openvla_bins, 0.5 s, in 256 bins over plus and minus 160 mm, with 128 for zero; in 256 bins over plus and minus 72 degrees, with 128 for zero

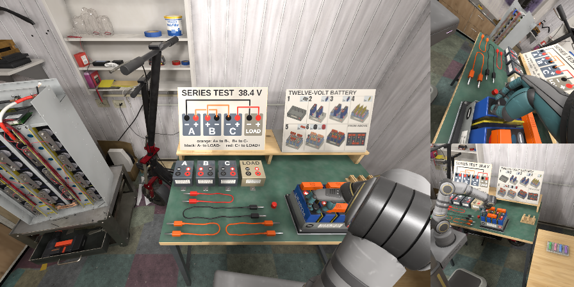R 344 224 604, -4 75 66, -87 -35 35, 11, tips 16 27 104, 19 49 104, 4 51 104. Base. Camera 690, 0 -76 -65

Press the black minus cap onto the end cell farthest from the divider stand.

128 129 128 128 128 128 0 129 133 123 128 125 126 128 128 128 128 128 128
